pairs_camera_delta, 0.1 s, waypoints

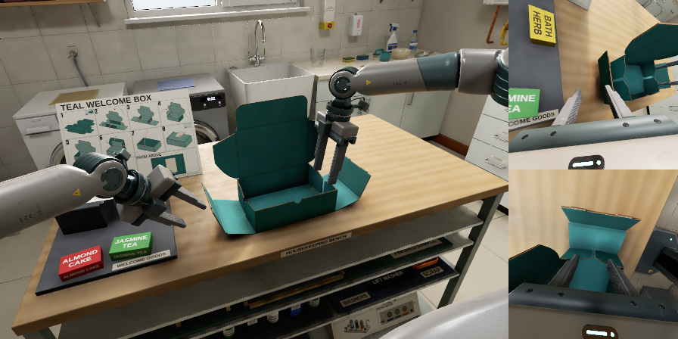R 204 10 855, -9 87 48, 34 48 -81, 69. L -156 108 725, 44 38 82, 74 -67 -8, 58. Base. Camera 539, -5 -86 -51

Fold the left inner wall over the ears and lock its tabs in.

R: position x=+1 y=+12 z=+4 rotation rx=-0.1 ry=-0.4 rz=-0.3 grip=+1 | L: position x=+16 y=+14 z=+20 rotation rx=-0.2 ry=-0.2 rz=+0.4 | base forward=+0 left=+0 turn_left=+0.1
